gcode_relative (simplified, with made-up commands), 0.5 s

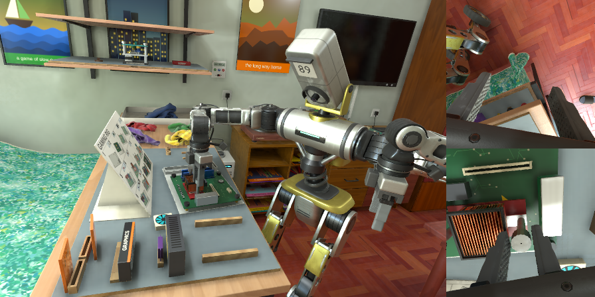R 421 -229 107, 0 0 -100, 23 97 0, 27. L 290 300 208, 0 0 -100, 92 38 0, 71. Base. Camera 937 411 558, -65 -66 -36, -73 68 8

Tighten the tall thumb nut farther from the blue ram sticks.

T1 G91 G1 X-0.2 Y0.1 Z-0.4 A0.4 B-0.2 C64.0 S26.9
